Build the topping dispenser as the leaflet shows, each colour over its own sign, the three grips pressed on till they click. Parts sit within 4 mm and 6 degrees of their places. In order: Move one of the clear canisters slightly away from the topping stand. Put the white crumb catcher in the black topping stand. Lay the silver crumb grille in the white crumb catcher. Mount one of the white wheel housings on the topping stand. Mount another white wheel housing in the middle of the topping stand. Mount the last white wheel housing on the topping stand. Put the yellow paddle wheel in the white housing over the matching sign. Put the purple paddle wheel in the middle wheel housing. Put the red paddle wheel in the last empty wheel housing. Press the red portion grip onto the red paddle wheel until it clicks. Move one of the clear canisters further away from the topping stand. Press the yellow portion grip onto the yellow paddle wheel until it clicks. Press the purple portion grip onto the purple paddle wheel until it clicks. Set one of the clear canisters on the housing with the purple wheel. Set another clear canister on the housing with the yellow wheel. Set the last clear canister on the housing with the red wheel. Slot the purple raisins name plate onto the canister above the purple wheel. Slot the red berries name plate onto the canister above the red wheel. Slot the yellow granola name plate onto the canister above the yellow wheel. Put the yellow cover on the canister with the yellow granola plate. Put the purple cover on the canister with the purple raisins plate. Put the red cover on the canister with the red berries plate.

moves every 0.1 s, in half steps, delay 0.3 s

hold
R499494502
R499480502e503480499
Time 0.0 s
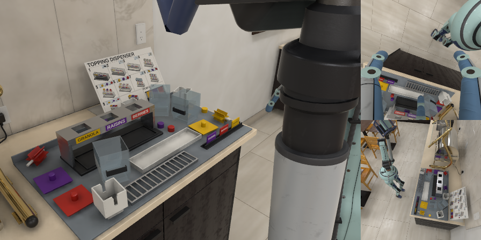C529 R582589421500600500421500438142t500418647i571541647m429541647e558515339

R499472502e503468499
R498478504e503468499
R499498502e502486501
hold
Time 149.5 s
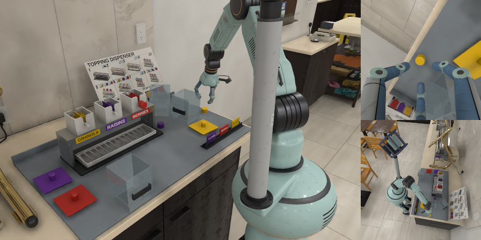C529 R536653581494598520433511426053t500465646i530517646m470517646e558532506

hold
R501500498500500500500
hold
hold
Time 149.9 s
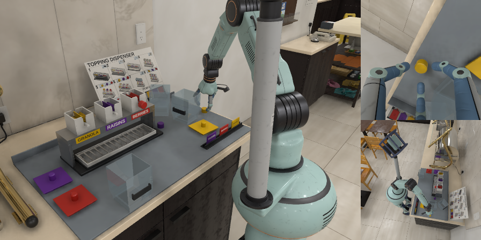C529 R535662583494597521430511429053t500465646i530517646m470517646e556539512

R498512504t500504500i496498500m504498500
R497526505
R496530507t500504500i496498500m504498500
R497526505t500504500i496498500m504498500
R499514502t500504500i496498500m504498500
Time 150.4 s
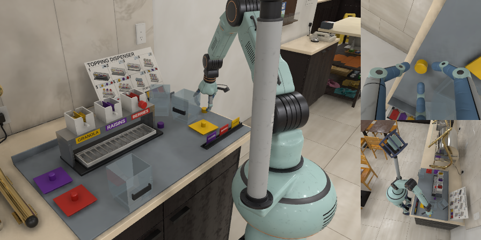C529 R535663583494598521431511429052t500466646i529517646m471517646e556539513

Rt500504500i496498500m504498500
Rt500504500i496498500m504498500
Rt500504500i496498500m504498500
Rt500504500i496498500m504498500
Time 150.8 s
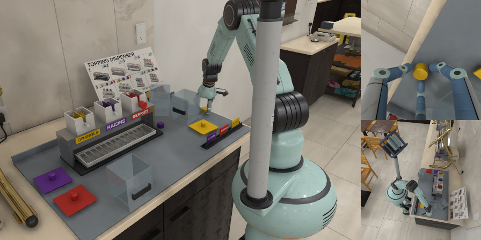C529 R534668585494598521431511429040t500472646i524514646m476514646e555542516

Rt500504500i496498500m504498500
Rt500504500i496497500m504497500
Rt500510496i487492494m513492494
R500502500t500521489i474485483m526485483
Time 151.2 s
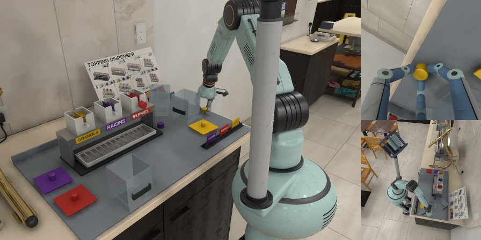C529 R534668584494598521431511429030t500477646i520512647m480512647e555542516

Rt500529482i465480471m535480471
Rt500528483i466481473m534480473
Rt500527484
R500494500502500501500
R499468502504500502500
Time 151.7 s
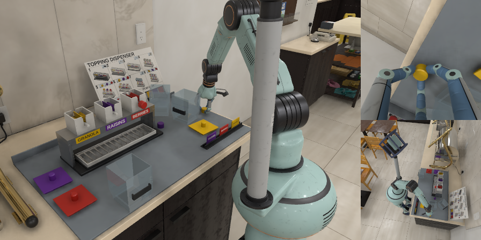C529 R534668584494598521431511429025t500479646i518510646m482511646e555543516

R499436502505498503500
R497406496510498503500
R496392491513498505500
R485390481515496505500
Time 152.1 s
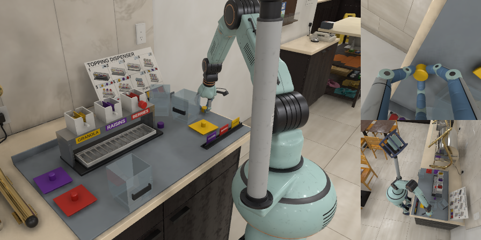C529 R534665585493597522430512429025t500480645i518510646m482511646e555541514

R473398468515494505500
R460408455512490506500
R449418441510488507500
R439432426507496513500
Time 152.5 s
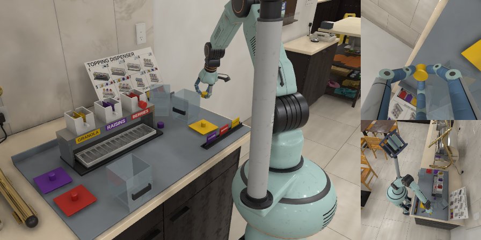C529 R533643583489594532432516429025t500480645i518510646m482511646e559528500

R432444418506508523500
R427458414503524533500
R425468410499536542500
R425478410494544551500
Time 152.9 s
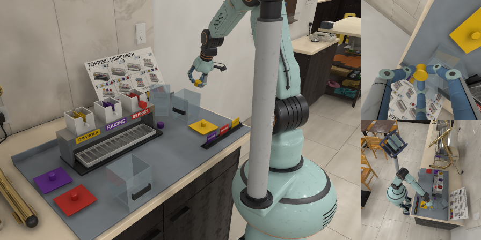C529 R520624568480590540433517427025t500480645i518510646m482511646e563516478

R428486412489546557500i466483474
R430492417483546556500
R433496423478544556500
R437498430475540553500
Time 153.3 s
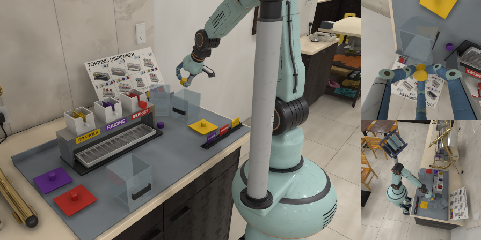C529 R506617551466582546416496446025t500480645i518510646m482511646e566513467

R441500432471536553500
R442502432468534553500
R442504432464534553500
R441506432461534554500
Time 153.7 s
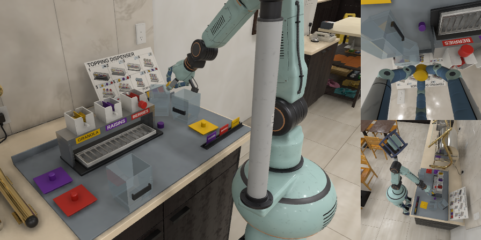C529 R492616535450571550413455478025t500480645i517510646m482511646e568512462

R439510431458536555500
R439512431455534553500
R437512430456534552500
R434516426456534552500
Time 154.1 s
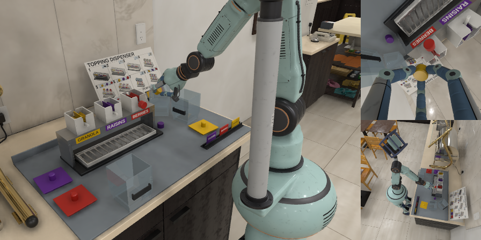C529 R479617521437561548437424515025t500480645i517510646m482511646e566512461

R429520423456534552500
R425520419456534552500
R422522415458534552500t500526485i466483474m533479474
R418526414462532552500
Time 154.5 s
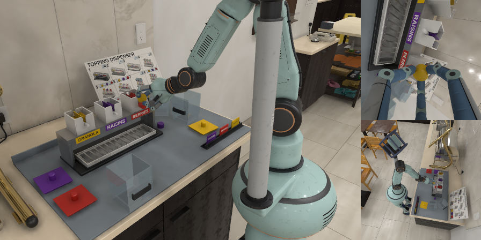C529 R465619506428550548479418553025t500480645i517510646m482511646e555515462

R416530414467530551500
R416532419471526548500
R418532427475522545500
R427532445480518539500
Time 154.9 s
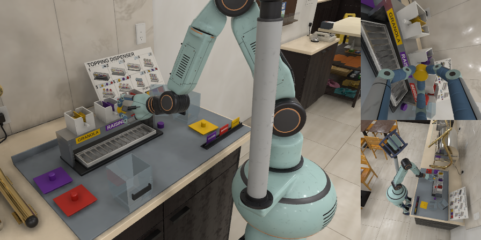C529 R448624488424536554525440576025t500480645i517510646m482511646e533523457

R442526468488514528500
R463516488494508517500
R486506497
R498502499499500502500
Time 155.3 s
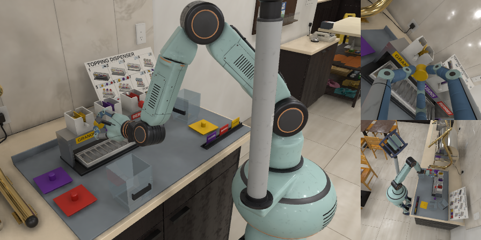C529 R430630473425522562555468578025t500480645i517510645m482511646e514538444

hold
hold
hold
hold
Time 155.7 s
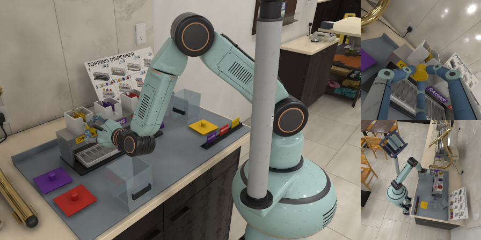C529 R425632471426518565560475576025t500480645i517510645m482511646e509544442

R499500502
R494500504501498503500
R490500506
R491500509
R492500507
R492500507
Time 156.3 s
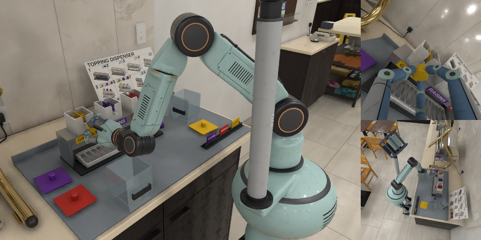C529 R424632471425517564560475576025t500480645i517510645m482511646e508544443

R491500509
R491500509
R492500507
R494500508
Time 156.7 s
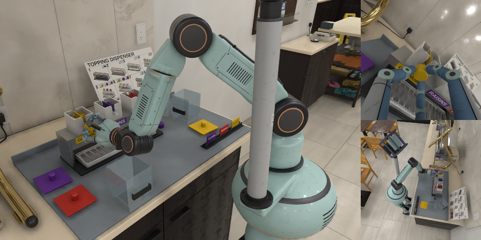C529 R423632473425517564560475576025t500480645i517510645m482511646e508545443

R495500506
Ri466484475m534480473
R495502504
hold
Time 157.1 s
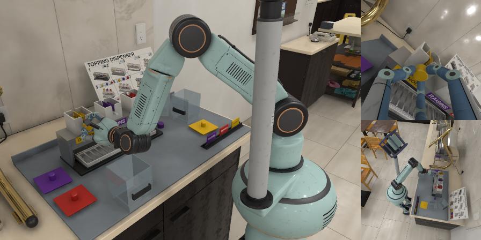C529 R421632474425517564560475576025t500480645i517510645m482510646e508545445

hold
R498502504
R505502496
R513502488
R512500490
hold
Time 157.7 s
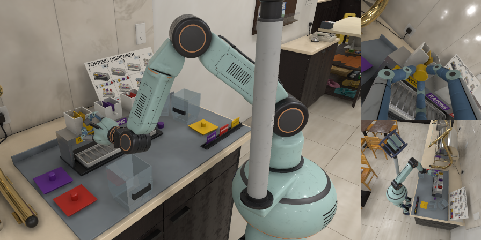C529 R421632474425517564560475576025t500480645i516511645m481510646e508545445

hold
hold
Ri468483476m535481473
hold
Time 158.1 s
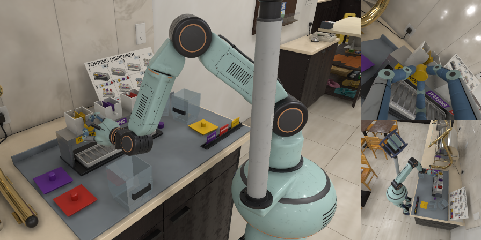C529 R423632473425517564560475576025t500480645i516511645m481510646e508545444

hold
R501500498509500491500
R497500501520500483500m536481472
R497500501529500474500
R497500501532500467500
R495500502532500469500
R496500503526500475500
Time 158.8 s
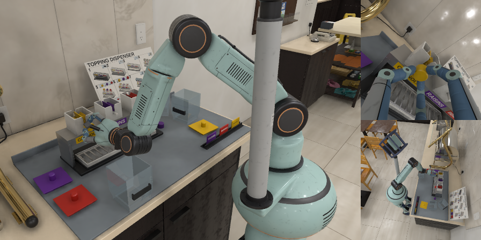C529 R422632473426517566557463573025t500480645i516511645m481511646e507545443

R497502501514500485500
R500500500
R500500500
hold
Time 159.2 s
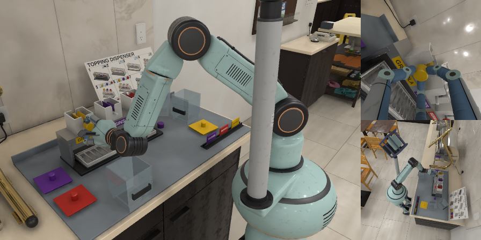C529 R422632474430517569547439564025t500480645i516511645m481511646e507546442

Rt499520489i474486483m528485481
R501500498t500507497i490495496m511494495
Rt500499500i501500500m499500500
R501500498t500497500i502501500m498501500
R504500497t500495500i504502500m496502500
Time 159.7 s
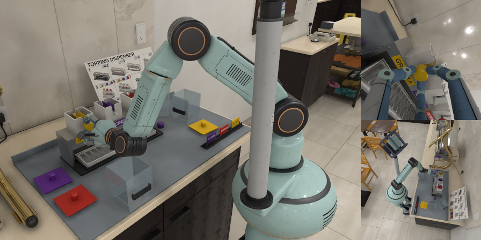C529 R422632474430518569546437562025t500480645i516511645m481511646e507546442

R505498496t500494500i506503500m495503500
R505498494t500495501i507503501
R516496486i504501501
R524496479m499500500
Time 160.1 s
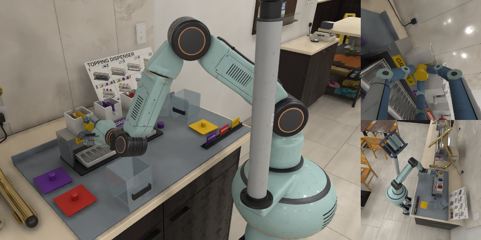C529 R422632473430518569546437562031t500477646i519512646m479512646e507546442

R517498484
hold
R500500500
hold
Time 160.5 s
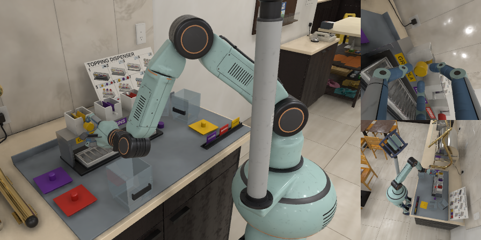C529 R425632470430518569546437563042t500472646i525515647m475515646e509545440

R504496502501500498500i499499500m501500500
R513480514502494492500t500504499i495497498m505497498
R525462531502488483500t500501500i499500500m501500500
R543454556504480471500t500503499i495498499m504498499
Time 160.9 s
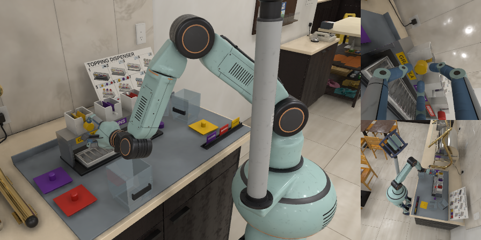C529 R426631470430518569546437562042t500472646i525514647m474514646e509544440

R559456577507474459500t500499501i502501501m499501501
R570462587512466450500
R572470588515462445500
R572476588520458443500
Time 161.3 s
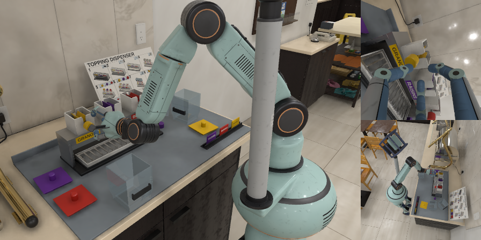C529 R433624478426528562527429565035t500474646i521513646m477513646e524529451

R567482584524456445500
R562488576524458445500
R554494570524460449500
R537498550516470463500
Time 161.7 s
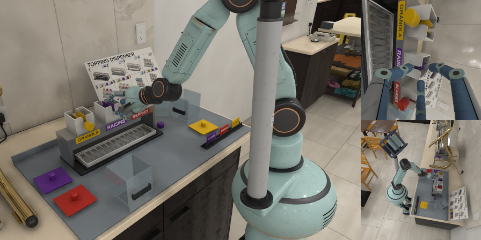C529 R449618497426551545477419554039t500473647i524514647m476514646e549516462

R523502530509482478500
R514502521505488485500
R513502518505488487500
R514502521505486487500
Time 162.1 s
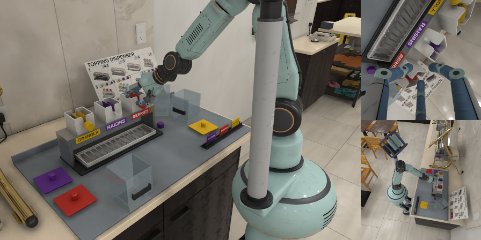C529 R459617509434566536442425533039t500473647i524514647m476514646e556514463

R517502524506488488500
R519504525507488486500
R527506536506478479500
R543512560507458468500
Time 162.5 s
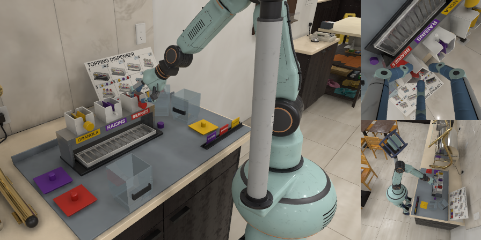C529 R462617513438572532432431523039t500473647i524514647m476514646e558514464

R556522580506444462500
R561532592503440459500
R560550589500448460500
R551566580496460464500
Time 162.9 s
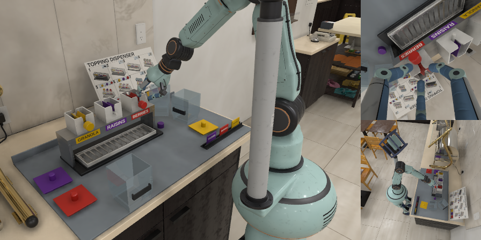C529 R469619521446580525418443506039t500473647i524514647m476514646e558514467

R537582564491478473500
R523596548489494481500
R507604530488502487500
R491604513489502490500
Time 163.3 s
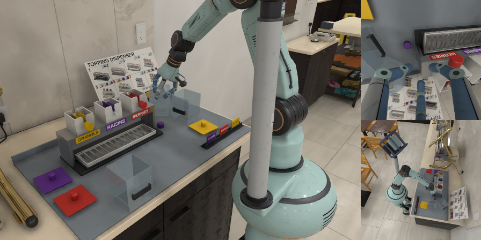C529 R482629539464593507410467472039t500473647i524514647m476514646e551521482

R485590503491500491500
R486572497495498493500
R491546495497498496500
R495518497
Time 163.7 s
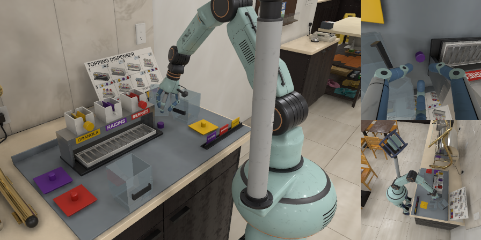C529 R484651546474597497407474472039t500473647i524514647m476514646e541534497

R498502499
hold
hold
hold
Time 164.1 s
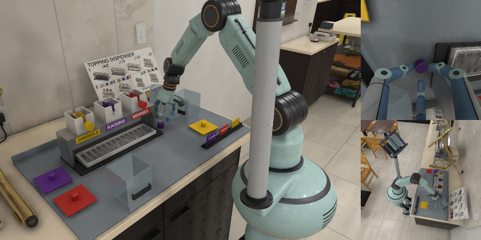C529 R482662546478597494407477472039t500473647i524514647m476514646e535541502

R496512498498500499500
R493524496
R492530498
R494526499
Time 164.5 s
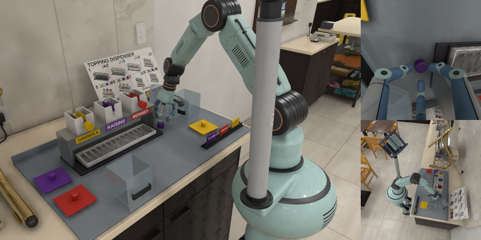C529 R481663546478597493407477472039t500473647i524514647m476514646e535541502

R498518499
hold
Rt500499500
hold
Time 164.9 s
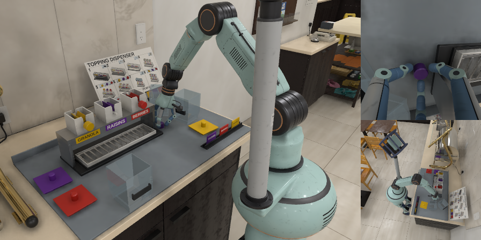C529 R480668545478597493407477472039t500473647i524514647m476514646e533544504

Rt500505500i495498500m504498500
hold
Ri495497500m504497500
Rt500505500i495497500m504497500
Rt500501500i499499500m504497500
Rt500511495i486492493m513492493
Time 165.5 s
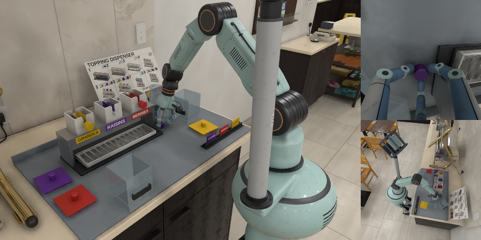C529 R480668545478597493407477472033t500476647i521512647m479513647e533545504

Rt500522488i473484482m526485483
Rt500530482i464479471m535480472
Rm534481474
Rt500528483i465481473
hold
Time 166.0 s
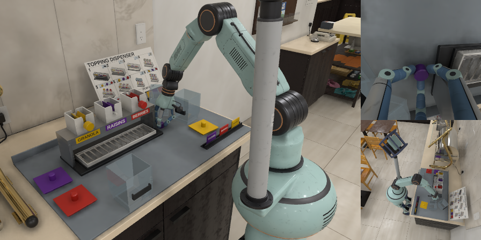C529 R480668545478597493407477472026t500480646i518511646m482510646e533545504

Rt500527484
hold
R500494500
R501470503502500501500
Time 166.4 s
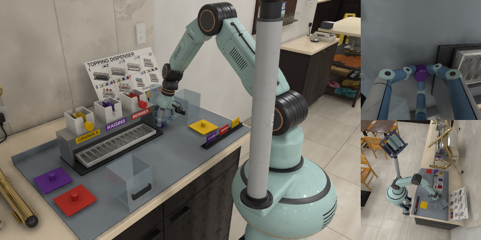C529 R480668545478597493407477472025t500481645i518510646m482511646e533545504

R504440506504502505500
R509410513510506507500
R514394516512514511500
R515390514511538517500
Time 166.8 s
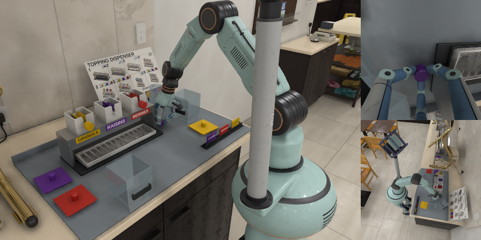C529 R480664546477597494407476472025t500481645i518510646m482511646e534543503

R515394510511560523500
R513400505506570528500
R512408499504572531500
R509416496502572535500
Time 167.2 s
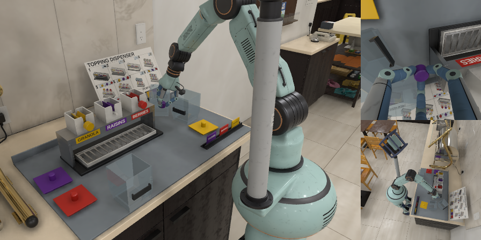C529 R483641549467594508406468489025t500481645i518510646m482511646e544529493

R505422489498570539500
R501426480494566542500
R499430475493564546500
R494434468490560551500
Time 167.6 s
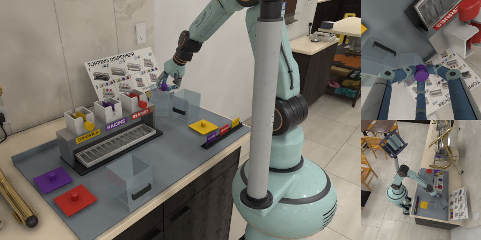C529 R485621549456584532424446536025t500481645i518510646m482511646e556518478

R490442461486556554500
R486454457484546553500
R482464455483536547500
R480472452479532550500
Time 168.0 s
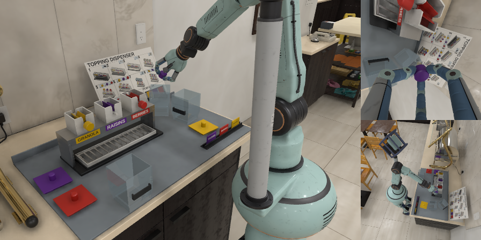C529 R484606544447569550471431566025t500481645i518510646m482511646e566512465

R475478443474534556500
R470486435467534560500
R467496432463532560500
R464504430459532562500
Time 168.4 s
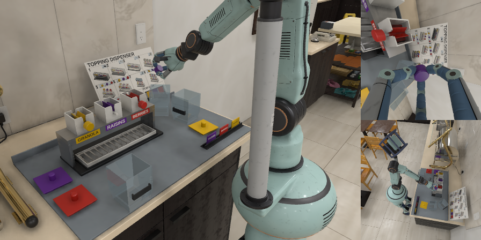C529 R480598534439555557518439577025t500481645i518510646m482511646e572511457

R464512430457530561500
R463520427454528560500i465482473m533480473
R459526425452528559500
R457534426453528557500
